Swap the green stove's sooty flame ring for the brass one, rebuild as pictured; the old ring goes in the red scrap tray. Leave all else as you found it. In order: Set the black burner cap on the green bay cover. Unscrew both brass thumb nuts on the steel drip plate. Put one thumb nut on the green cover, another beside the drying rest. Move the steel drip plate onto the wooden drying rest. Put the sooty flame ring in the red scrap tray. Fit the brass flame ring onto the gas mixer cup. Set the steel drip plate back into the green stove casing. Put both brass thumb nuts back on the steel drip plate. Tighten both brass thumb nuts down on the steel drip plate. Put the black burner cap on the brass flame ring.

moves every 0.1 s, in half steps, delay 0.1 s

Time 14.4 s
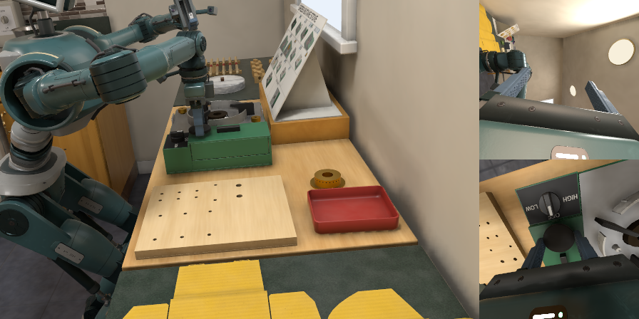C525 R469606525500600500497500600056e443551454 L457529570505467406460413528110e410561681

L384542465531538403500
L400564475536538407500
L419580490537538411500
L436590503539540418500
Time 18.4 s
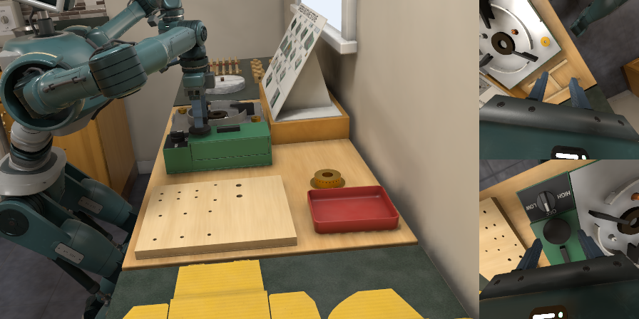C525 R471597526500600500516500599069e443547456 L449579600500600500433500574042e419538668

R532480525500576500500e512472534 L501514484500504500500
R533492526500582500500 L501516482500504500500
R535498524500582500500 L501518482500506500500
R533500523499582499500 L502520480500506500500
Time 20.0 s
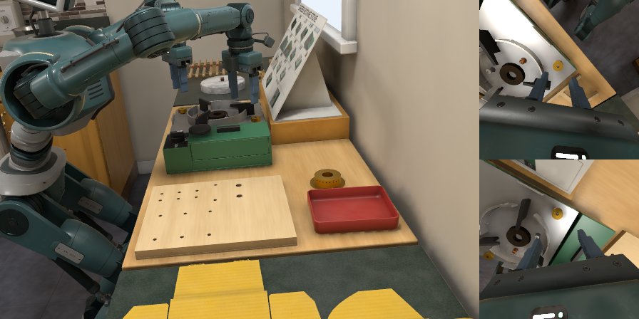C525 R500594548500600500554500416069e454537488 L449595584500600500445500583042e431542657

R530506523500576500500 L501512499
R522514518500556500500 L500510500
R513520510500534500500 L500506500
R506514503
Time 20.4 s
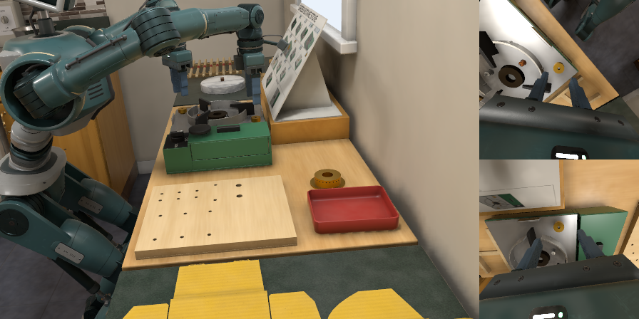C525 R505597551499600500514500401069e455539495 L450598584500600500445500584042e431543657

hold
R500500500500500497500
hold
R500500500500500500500
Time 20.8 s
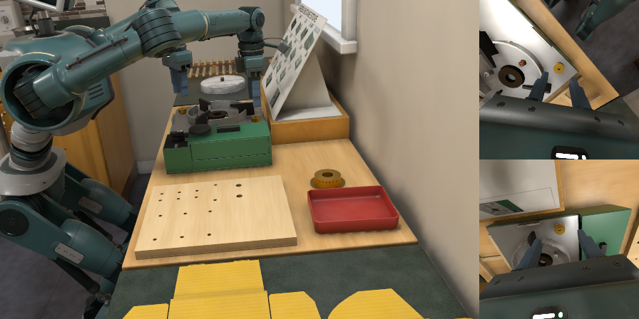C525 R505598551500600500512500401069e455539494 L450598584500600500445500584042e431543657

hold
hold
R500502500500504500471 L500502500500504500500
R500512500500522500500e497496503 L499514499500520500500
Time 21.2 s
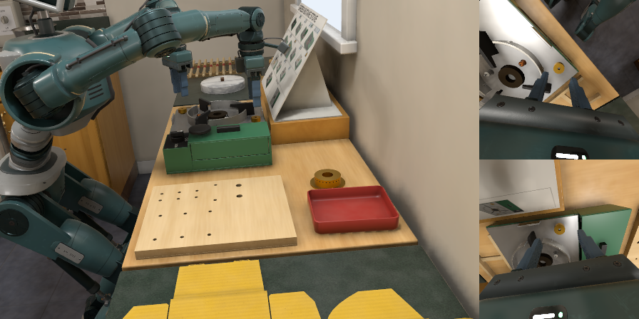C525 R505598551500600500511500401069e455539495 L450598584500600500446500584042e431543657

R499526499500540500500 L497530497500536500500e506514500
R499544499500546500500 L498550496500538500500e510522498
R500558497500540500500 L499560499500530500500
R500556497500524500500 L500554500500516500500
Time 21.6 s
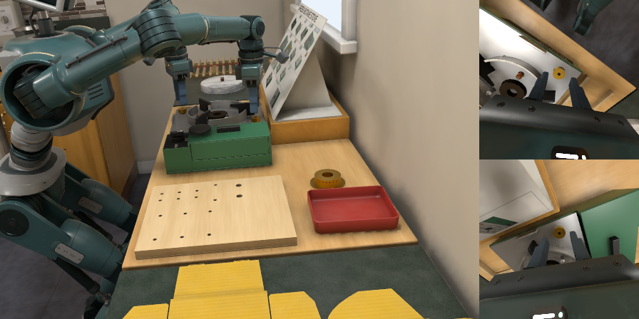C525 R505607551500600500481500402040e456540495 L449607583500600500468500595042e433548657

R500540500 L500538500
R499520501 L499518499
L500506500500500500500
R500500500
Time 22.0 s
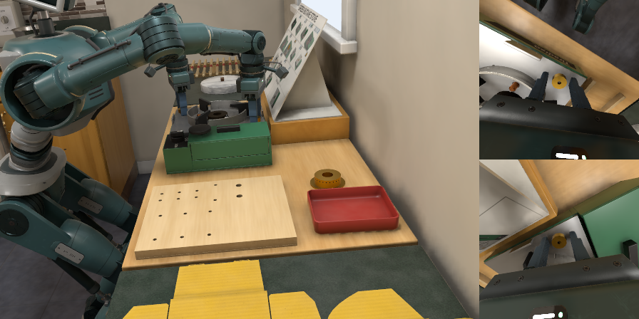C525 R505612551500600500478500403040e457543495 L449612583500600500471500596042e434551657

hold
R500500500500500500460 L500500500500500500460
L500500500500500500460
L500500500500500500460
hold
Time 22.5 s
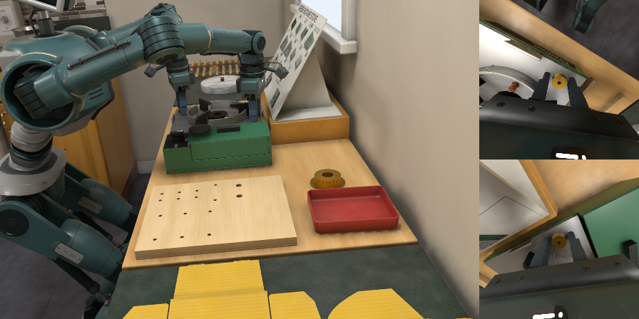C525 R505612551500600500478500403026e457543495 L449612583500600500471500596027e434551657

hold
hold
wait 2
R500500500500456500500 L500500500500452500500
R500500500500410500500 L500500500500404500500e497484497
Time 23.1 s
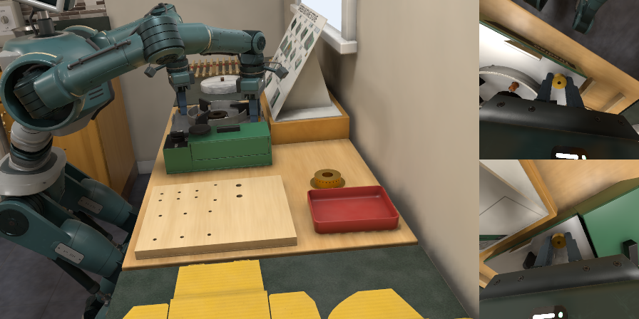C525 R505612551500600500481500402025e457543495 L449612583500600500467500594025e434551657

R500498500500390500500 L500498500501386501500
R500498500501390501500 L500498500503384500500
R501498501501392501500 L500498500503384500500
R501498501501392501500 L501498499501384499500e496478496
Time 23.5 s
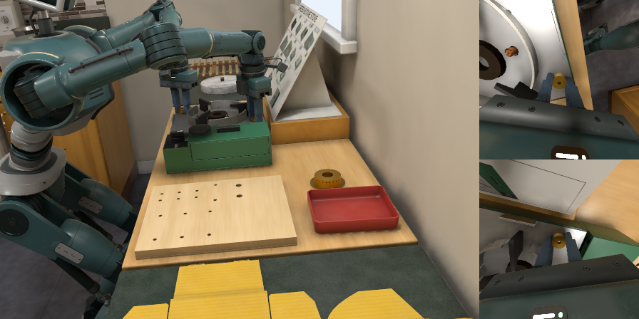C525 R505612551500600499564499423024e458547493 L449612583500600500404500528024e433547656

R501498501501390501500 L501498499501382499500
R501498501501390501500 L501498499501382499500
R500498503501390501500e501506496 L501498499500384500500e494476492
R500498503503392503500 L501498499500384500500
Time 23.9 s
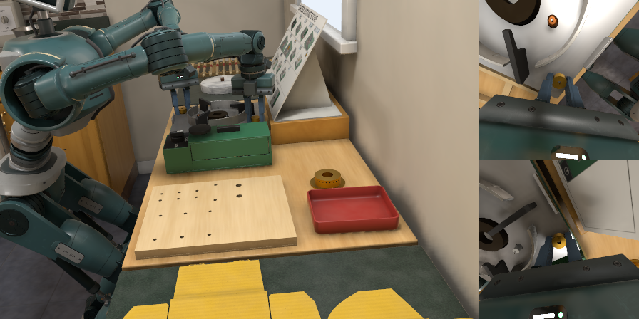C525 R505612551501600499600499494024e458549492 L449612583500600500416500445024e432543655

R500498503503392503500 L503498500501384499500
R499498501501390501500 L503498500503384500500
R499498501501390501500 L503498500503384500500
R499498501501392501500 L503498500501384499500e494474489
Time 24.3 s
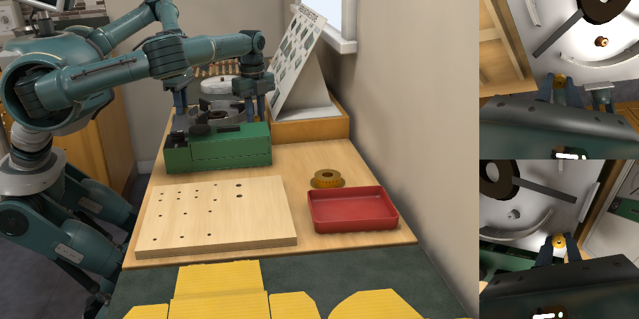C525 R505612551501600500573500568024e459552491 L449612583499600500486500401024e431539654

R499498501500392503500 L503498500501382499500
R499498501500390503500 L504498501501382499500
R499498501500390503500e500506500 L504498501503384500500
R499498501500390503500 L504498501503384500500
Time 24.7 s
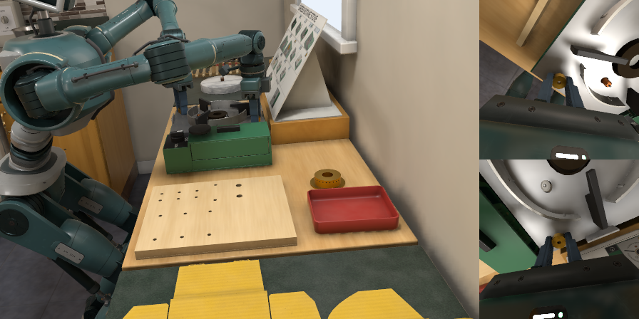C525 R505612551501600500502500600024e459554491 L449612583500600499567499425024e429534653

R499498501500390503500 L503498503503384500500e490464479
R500498500501398501500 L503498503503390500500
R500498500501436501500 L503498503503430500500
L503498503504474501500
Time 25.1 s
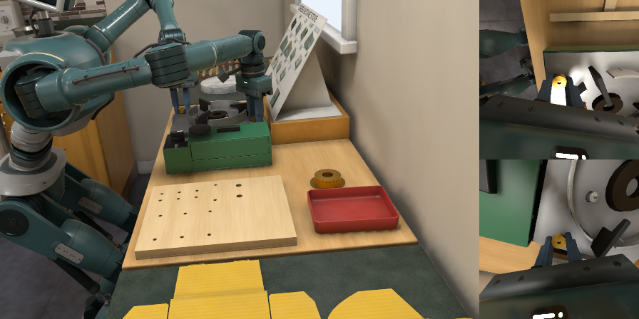C525 R505612551500600500439500579024e459555491 L449612583500600498599500488024e427528650

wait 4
R500496500
hold
hold
R500496500500500500511 L501498501501500499511
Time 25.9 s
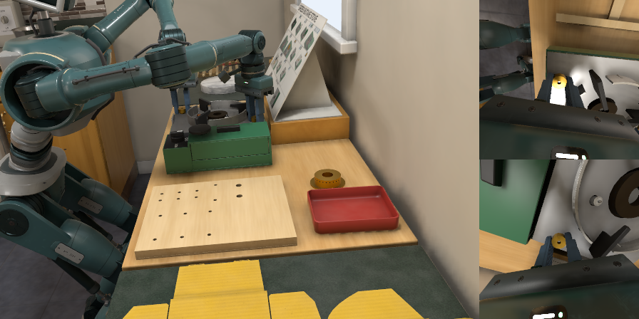C525 R505612551500600500438500578024e459555490 L449612583500600499600500490024e428528649

hold
L500498503501502501500
hold
R499502499500526503500 L500500500500526500500
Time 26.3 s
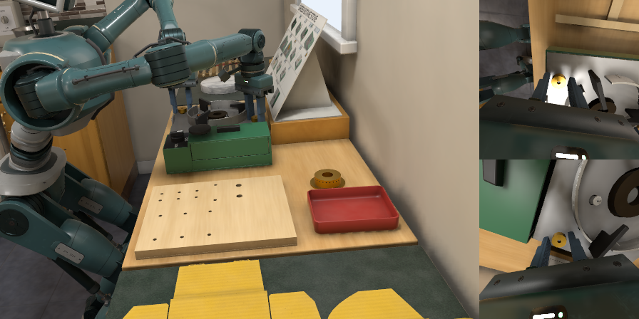C525 R505612551501600500438500578035e459555490 L449612583500600500599500490035e427528649

R499500499499572501500 L499500499500572500500
R500500500500606500500e499484504 L500502500500606500500
R500500500500616500500 L499502501499618501500
R500500500500618500500 L499500501499618501500
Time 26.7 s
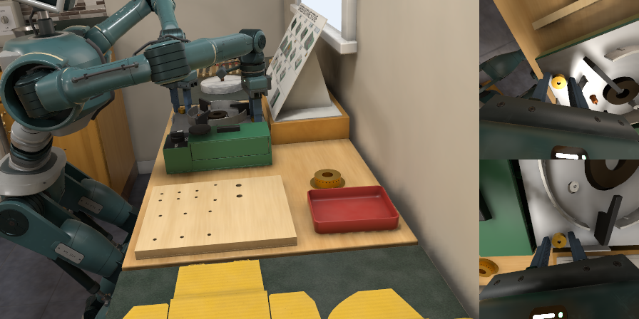C525 R505612551500600500500500600035e459553491 L449612583500600500571500430035e429533652

R500500500499620499500 L500500500500618500500
R500500500499620499500 L500500500499618499500e506520508
R500500500500618500500 L500500500499618501500
R500500500500618500500 L500500500499618501500
